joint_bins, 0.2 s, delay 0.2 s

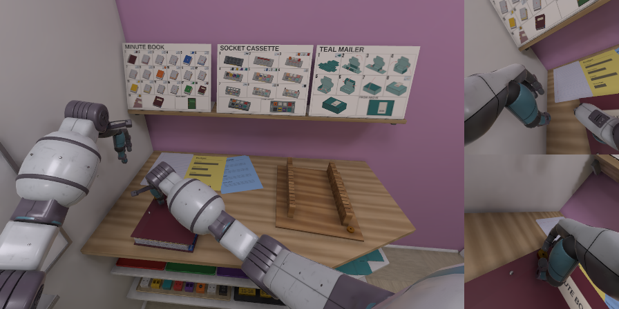R joints 49 7 -31 72 7 -66 27, 863 -35 53, 7 0 -100, 100 5 7, 8, tips 23 38 132, 27 78 135, 9 56 78. L joints 67 8 -31 69 23 -78 15, 922 41 282, 6 -2 -100, -98 20 -6, 52, tips 21 -22 153, 30 -94 154, 6 -94 154. Torso joints 558. Base. Head -26 34. Camera 123 -40 737, 75 -36 -56, -44 -90 0

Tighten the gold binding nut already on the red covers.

128 125 127 127 115 120 146 0 128 128 128 128 128 128 128 128 128 128 128 128 128 128 128 128 111 128 128 128 128 128 128 128 128 128 128 128 128 128 128 128
